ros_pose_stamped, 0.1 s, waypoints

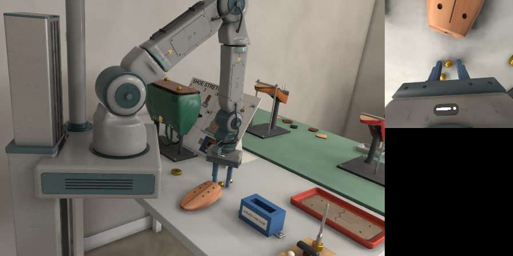R 396 123 15, 0 0 -100, -87 49 0, 36. Base. Camera 104 -886 555, 16 93 -32, 99 -14 9
pose: {position: {x: 0.3958, y: 0.1226, z: 0.0154}, orientation: {x: -0.506, y: 0.863, z: -0.002, w: 0.002}}
gripper: {position: 0.0358}
base: {forward: 0.0000, left: 0.0000, turn_left: 0.000}

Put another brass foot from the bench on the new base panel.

pose: {position: {x: 0.3961, y: 0.1226, z: 0.0154}, orientation: {x: -0.506, y: 0.863, z: -0.002, w: 0.002}}
gripper: {position: 0.0000}
base: {forward: -0.0001, left: 0.0002, turn_left: 0.000}
